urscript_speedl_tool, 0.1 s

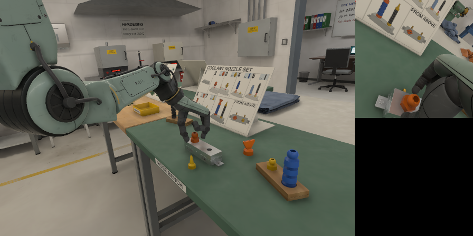R 41 301 653, 0 100 -1, 95 0 30, 26, tips 20 25 149, 19 88 150, 8 52 89, -13 49 79. Camera 1200, -3 33 94, 100 8 0

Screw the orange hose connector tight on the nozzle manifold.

speedl(in_tool([0.000, 0.000, 0.000, -0.04, 0.00, -1.08]), a=5)
rq_move(198)
set_thumb([0.000, 0.000, 0.000])
set_index([0.000, 0.000, 0.000])
set_middle([0.000, 0.000, 0.000])
set_ring([0.000, 0.000, 0.000])
